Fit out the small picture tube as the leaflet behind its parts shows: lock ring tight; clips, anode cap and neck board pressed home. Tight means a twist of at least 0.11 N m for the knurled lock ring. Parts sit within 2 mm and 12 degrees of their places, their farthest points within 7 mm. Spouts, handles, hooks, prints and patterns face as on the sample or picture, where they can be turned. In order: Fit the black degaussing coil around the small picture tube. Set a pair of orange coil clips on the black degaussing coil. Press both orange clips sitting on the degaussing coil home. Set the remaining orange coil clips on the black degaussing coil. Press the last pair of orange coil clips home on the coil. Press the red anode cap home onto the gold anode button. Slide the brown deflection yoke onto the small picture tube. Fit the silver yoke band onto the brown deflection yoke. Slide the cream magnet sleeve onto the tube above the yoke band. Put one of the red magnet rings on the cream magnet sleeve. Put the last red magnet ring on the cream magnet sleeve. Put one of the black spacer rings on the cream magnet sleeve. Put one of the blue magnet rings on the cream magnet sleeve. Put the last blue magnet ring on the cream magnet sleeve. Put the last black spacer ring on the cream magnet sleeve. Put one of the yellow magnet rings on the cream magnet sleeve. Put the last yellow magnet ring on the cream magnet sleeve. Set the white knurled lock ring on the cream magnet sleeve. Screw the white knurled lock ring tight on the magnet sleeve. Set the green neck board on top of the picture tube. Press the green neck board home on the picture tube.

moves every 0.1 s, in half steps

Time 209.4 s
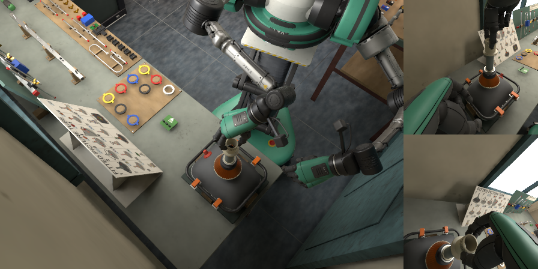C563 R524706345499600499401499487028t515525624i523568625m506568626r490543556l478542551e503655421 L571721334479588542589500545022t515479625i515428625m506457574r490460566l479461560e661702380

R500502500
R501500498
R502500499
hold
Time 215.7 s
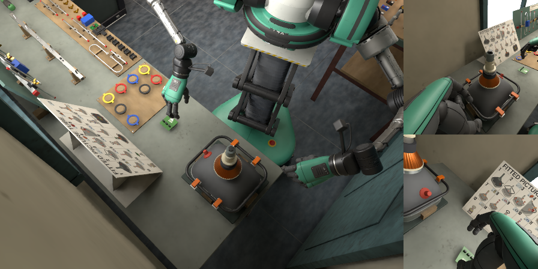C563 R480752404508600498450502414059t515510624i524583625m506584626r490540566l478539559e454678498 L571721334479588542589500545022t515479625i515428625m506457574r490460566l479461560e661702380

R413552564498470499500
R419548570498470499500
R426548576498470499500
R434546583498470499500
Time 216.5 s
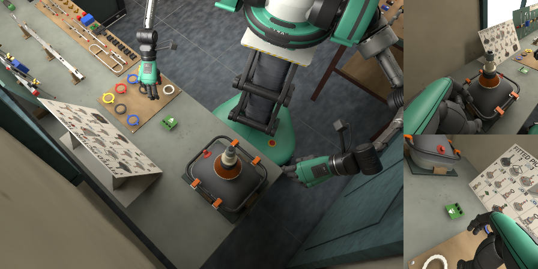C563 R455770439511599499487501401059t515510624i524583625m506584626r490540566l478539559e470682533 L571721334479588542589500545022t515479625i515428625m506457574r490460566l479461560e661702380

R475534607500478500500
R480532598500480500500
R484526583500482500500
R489518559500486500500
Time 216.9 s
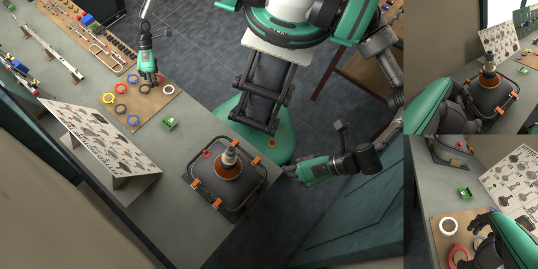C563 R452776458512599500500500400059t515510624i524583625m506584626r490540566l478539559e480685543 L571721334479588542589500545022t515479625i515428625m506457574r490460566l479461560e661702380

R493512538500492500500
R497506518500496500500
hold
hold
hold
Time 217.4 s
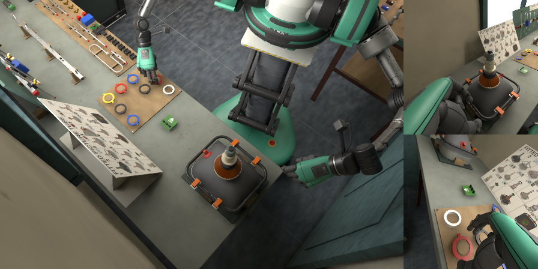C563 R451778462512599500503500400059t515510624i524583625m506584626r490540566l478539559e482687545 L571721334479588542589500545022t515479625i515428625m506457574r490460566l479461560e661702380

R500514500
R500526500501498498500
R500532500
R500528500
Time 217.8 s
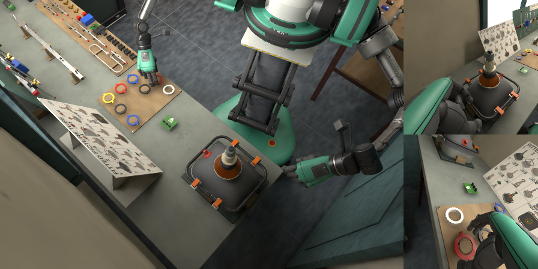C563 R451781462513599501503500400059t515510624i524583625m506584626r490540566l478539559e480688543 L571721334479588542589500545022t515479625i515428625m506457574r490460566l479461560e661702380

R500518500
hold
hold
hold
Rt500505500i500495500m500495500
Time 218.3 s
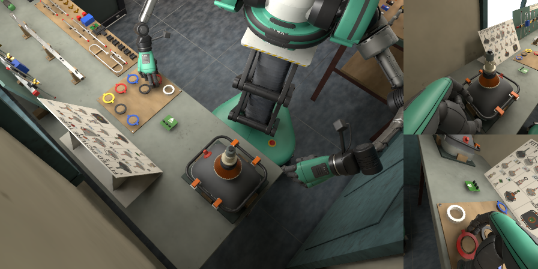C563 R451784462513599501503500400059t515510624i524583625m506584626r490540566l478539559e480689542 L571721334479588542589500545022t515479625i515428625m506457574r490460566l479461560e661702380

hold
Rt500505500i500495500m500495500
Rt500504500i500495500m500495500
Rt500504500
Rt500501500i500499500m500499500
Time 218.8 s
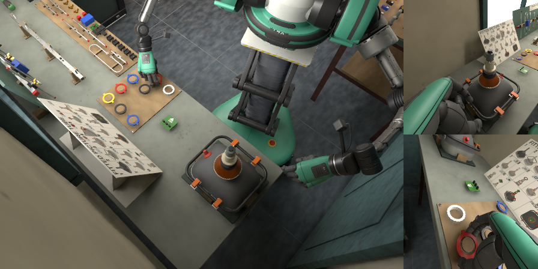C563 R451784462513599501503500400047t515514625i524577626m506577626r490540566l478539559e480689542 L571721334479588542589500545022t515479625i515428625m506457574r490460566l479461560e661702380

R500492500i500501500r500500499l501501499
R501478496r500500498
R509462484
R519452462t500503500i500498500l500500499
